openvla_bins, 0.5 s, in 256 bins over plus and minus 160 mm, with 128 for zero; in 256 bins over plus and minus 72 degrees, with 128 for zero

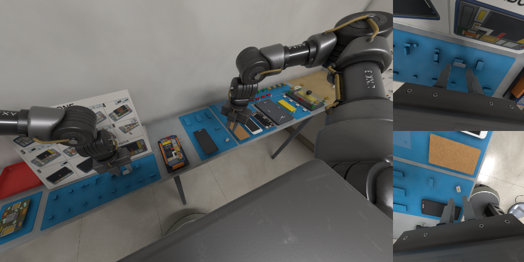R 162 -16 611, 0 64 77, 80 46 -39, 19. L -306 170 555, 0 64 77, 91 -32 28, 36. Base. Camera 563, 0 -64 -77

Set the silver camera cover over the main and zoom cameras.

128 128 128 128 128 128 44 129 134 134 127 126 129 83 128 128 128
